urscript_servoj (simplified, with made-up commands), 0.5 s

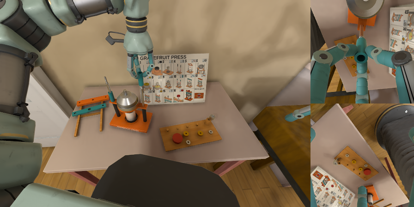R joints 125 73 -93 121 -121 143 46, 333 -371 340, 0 0 -100, -64 77 0, 142, tips 0 -82 147, 71 41 147, -71 41 147. L joints 112 31 -90 95 -115 126 57, 489 152 333, 0 3 -100, 81 59 2, 14, tips 0 14 147, 15 -8 147, -13 -8 146. Torso joints 325. Base. Camera 103 14 599, 67 14 -73, 20 -98 0
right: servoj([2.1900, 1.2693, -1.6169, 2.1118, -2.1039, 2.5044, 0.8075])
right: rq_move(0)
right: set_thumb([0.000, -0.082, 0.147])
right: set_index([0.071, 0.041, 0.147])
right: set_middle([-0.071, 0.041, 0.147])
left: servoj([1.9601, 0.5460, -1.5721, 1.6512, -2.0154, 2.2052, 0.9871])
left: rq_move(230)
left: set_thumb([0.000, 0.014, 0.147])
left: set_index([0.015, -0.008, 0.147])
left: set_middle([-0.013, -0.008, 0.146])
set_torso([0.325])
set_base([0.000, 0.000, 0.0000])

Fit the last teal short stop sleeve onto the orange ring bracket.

left: servoj([1.9087, 0.5599, -1.5648, 1.6950, -2.0325, 2.1656, 1.0351])
left: rq_move(255)
left: set_thumb([0.000, 0.004, 0.141])
left: set_index([0.000, 0.000, 0.139])
left: set_middle([0.000, -0.001, 0.139])
